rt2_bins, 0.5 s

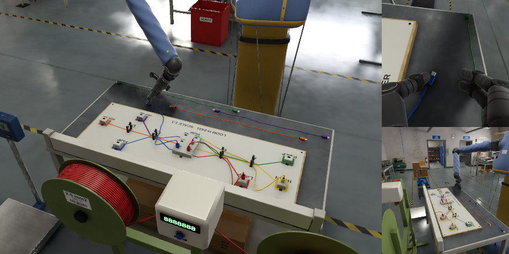R 387 -647 46, -21 -54 -82, -96 28 6, 64, tips 0 -45 172, 15 42 173, -15 42 173. Base. Camera 1975 -197 1184, -76 -10 -64, -13 99 0

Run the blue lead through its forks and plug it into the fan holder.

0 149 117 121 137 144 167 199 128 135 122 128 117 123 128 117 123 128 128 128
